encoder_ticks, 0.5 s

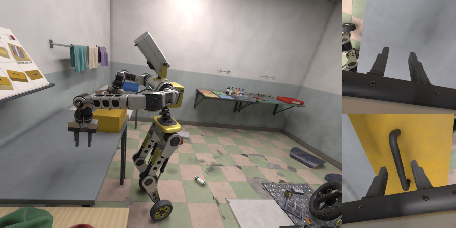R joints 88 58 -81 138 -100 98 9, 343 -206 998, 24 -9 -97, -90 34 -26, 46. L joints 101 49 -108 79 99 -78 -75, 532 315 962, 6 -3 -100, 97 -22 7, 39. Torso joints 418. Base. Camera 492 1041 1400, -45 -82 -35, -89 44 13
3052,2712,1127,3621,911,3167,2149,46,3198,2609,822,2942,3171,1156,1194,39,418,0,0,2048

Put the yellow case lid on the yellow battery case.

3120,2753,1199,3621,1026,3227,2131,61,3198,2609,822,2943,3171,1156,1195,39,418,0,0,2048
